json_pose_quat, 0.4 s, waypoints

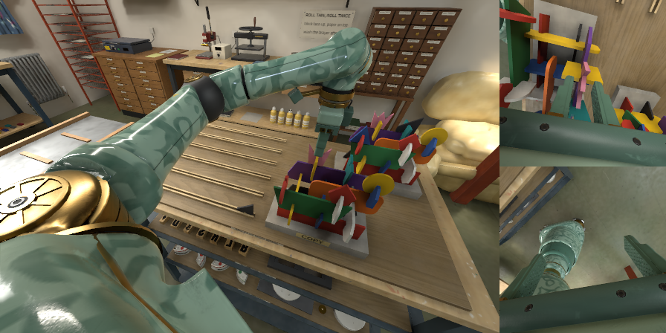R 354 -289 293, 0 0 -100, 0 -100 0, 110. L 532 229 233, 0 0 -100, 90 43 0, 26. Base. Head 46 41. Camera 117 61 524, 52 54 -66, 72 -69 0
{"right": {"position": [0.354, -0.289, 0.293], "rotation": [0.000, -1.000, 0.000, 0.000], "gripper": 0.110}, "left": {"position": [0.532, 0.229, 0.233], "rotation": [0.000, 0.536, 0.844, 0.000], "gripper": 0.026}, "base": [0.000, 0.000, 0.000], "head": [0.803, 0.715]}

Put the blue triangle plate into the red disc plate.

{"left": {"position": [0.527, 0.235, 0.282]}}
